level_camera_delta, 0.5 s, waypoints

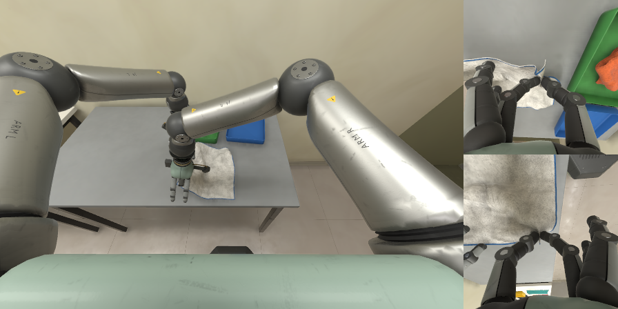R -199 570 294, -24 97 -1, 1 0 -100, 0, tips 0 -11 146, 23 80 144, 0 6 148, -23 80 144. L -196 570 490, 1 100 -1, 1 1 100, 0, tips 0 9 145, 23 -80 145, 0 -8 147, -23 -78 145. Base. Head 0 53. Camera 694, 0 80 60, 100 0 0

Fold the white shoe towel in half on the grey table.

R457576503501500501501t500515493i500498501m500478488r500498501 L457576503500500501500t500488494i500500500m500521490r500500500 B500500500
